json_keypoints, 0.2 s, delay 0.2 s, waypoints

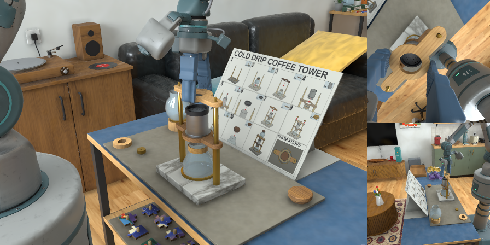R 468 78 252, -14 -8 -99, -83 -53 16, 75. Base. Camera 44 -644 542, 45 80 -39, 86 -50 -4
{"arm": {"points": [485.6, 87.7, 370.7, 508.1, 103.6, 244.5, 428.5, 53.3, 260.1]}, "base": [0.0, 0.0, 0.000]}

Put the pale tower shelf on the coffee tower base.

{"arm": {"points": [484.2, 89.3, 365.6, 506.2, 102.9, 240.0, 430.5, 55.3, 254.2]}, "base": [0.3, 0.5, 0.000]}
